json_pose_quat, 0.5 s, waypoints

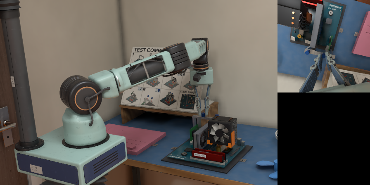R 699 -76 122, 1 0 -100, -48 88 0, 14. Base. Camera -940 -894 726, 79 55 -27, 55 -83 -8
{"arm": {"position": [0.699, -0.076, 0.122], "rotation": [0.004, -0.245, 0.969, -0.001], "gripper": 0.014}, "base": [0.000, 0.000, 0.000]}

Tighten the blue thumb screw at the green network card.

{"arm": {"position": [0.698, -0.076, 0.124], "rotation": [0.004, -0.574, 0.819, -0.004], "gripper": 0.029}}
